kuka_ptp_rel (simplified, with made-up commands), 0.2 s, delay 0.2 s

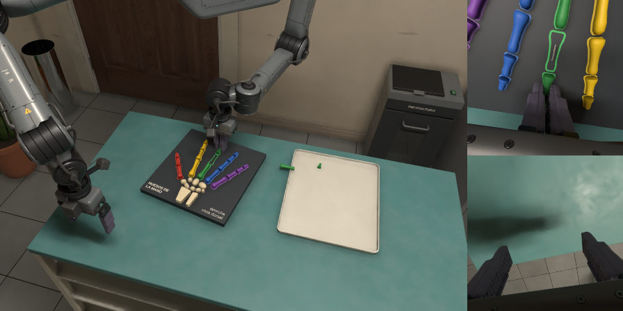R joints 55 85 -95 101 -51 -10 147, 301 -522 94, 0 0 -100, 70 72 0, 94. L joints -4 -1 -58 93 -66 -95 -109, 139 -93 36, 0 0 -100, -79 -62 0, 9. Torso joints 574. Base. Camera 948 -439 892, -63 30 -72, 43 90 0

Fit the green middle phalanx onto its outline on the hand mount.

R: PTP_REL {A1 -0.01, A2 0.02, A3 0.00, A4 0.06, A5 0.00, A6 -0.01, A7 0.02}
L: PTP_REL {A1 1.07, A2 0.99, A3 -1.28, A4 -0.43, A5 0.32, A6 1.54, A7 1.06}
L: GRIP(0.0)
